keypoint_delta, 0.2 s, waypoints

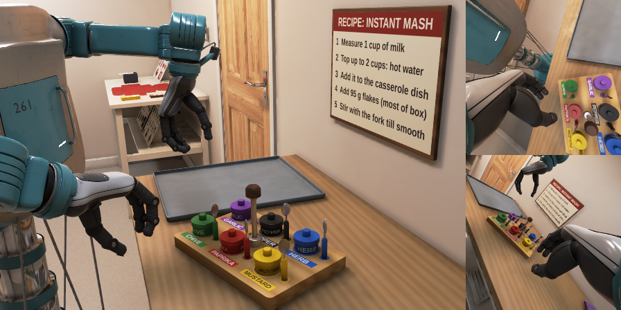R -157 297 568, 24 94 25, 65 -34 68, 28, tips 15 26 125, 24 68 125, 6 69 125. L -91 257 909, 43 88 -19, 86 -47 -22, 44, tips 15 -17 124, 24 -77 126, 6 -76 125. Base. Camera 530, -1 31 95, 100 5 0

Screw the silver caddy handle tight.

done
